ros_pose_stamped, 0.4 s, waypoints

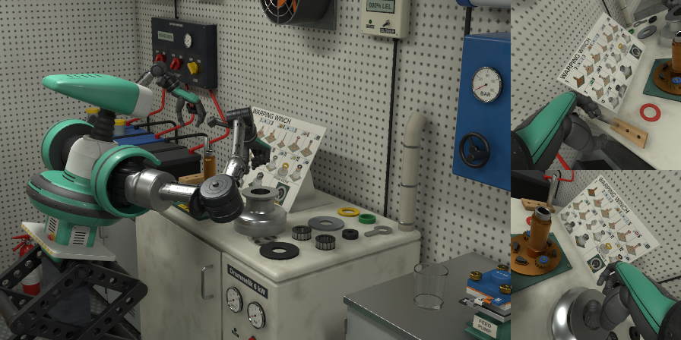R 497 -208 973, 0 0 -100, 87 49 0, 17, tips 17 24 106, 17 70 107, 6 43 74, -10 40 66, -22 39 59. L 561 265 1031, 3 1 -100, -82 58 -2, 38, tips 15 -20 124, 24 -72 126, 6 -74 126, -10 -40 66, -22 -39 59. Base. Camera -666 -1875 1595, 55 78 -29, 82 -58 0
right_pose: {position: {x: 0.4965, y: -0.2076, z: 0.9734}, orientation: {x: -0.504, y: -0.864, z: 0.000, w: 0.001}}
right_gripper: {position: 0.0173}
right_thumb: {thumb_x: 0.0168, thumb_y: 0.0243, thumb_z: 0.1063}
right_index: {index_x: 0.0169, index_y: 0.0698, index_z: 0.1073}
right_middle: {middle_x: 0.0059, middle_y: 0.0435, middle_z: 0.0741}
right_ring: {ring_x: -0.0098, ring_y: 0.0400, ring_z: 0.0655}
right_little: {little_x: -0.0215, little_y: 0.0391, little_z: 0.0594}
left_pose: {position: {x: 0.5606, y: 0.2654, z: 1.0312}, orientation: {x: -0.461, y: 0.887, z: -0.005, w: 0.015}}
left_gripper: {position: 0.0379}
left_thumb: {thumb_x: 0.0151, thumb_y: -0.0203, thumb_z: 0.1245}
left_index: {index_x: 0.0237, index_y: -0.0724, index_z: 0.1257}
left_middle: {middle_x: 0.0060, middle_y: -0.0741, middle_z: 0.1255}
left_ring: {ring_x: -0.0098, ring_y: -0.0402, ring_z: 0.0656}
left_little: {little_x: -0.0216, little_y: -0.0392, little_z: 0.0592}
base: {forward: 0.0000, left: 0.0000, turn_left: 0.000}

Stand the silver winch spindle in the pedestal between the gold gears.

right_pose: {position: {x: 0.4994, y: -0.2268, z: 0.9839}, orientation: {x: -0.502, y: -0.865, z: 0.003, w: -0.003}}
right_thumb: {thumb_x: 0.0169, thumb_y: 0.0243, thumb_z: 0.1063}
right_index: {index_x: 0.0166, index_y: 0.0696, index_z: 0.1073}
right_middle: {middle_x: 0.0057, middle_y: 0.0435, middle_z: 0.0742}
right_ring: {ring_x: -0.0098, ring_y: 0.0401, ring_z: 0.0657}
right_little: {little_x: -0.0212, little_y: 0.0390, little_z: 0.0595}
left_pose: {position: {x: 0.5947, y: 0.2508, z: 1.0132}, orientation: {x: -0.432, y: 0.902, z: -0.001, w: 0.007}}
left_gripper: {position: 0.0281}
left_thumb: {thumb_x: 0.0151, thumb_y: -0.0243, thumb_z: 0.1240}
left_index: {index_x: 0.0237, index_y: -0.0683, index_z: 0.1252}
left_middle: {middle_x: 0.0059, middle_y: -0.0693, middle_z: 0.1250}
left_ring: {ring_x: -0.0099, ring_y: -0.0401, ring_z: 0.0660}
left_little: {little_x: -0.0208, little_y: -0.0388, little_z: 0.0593}
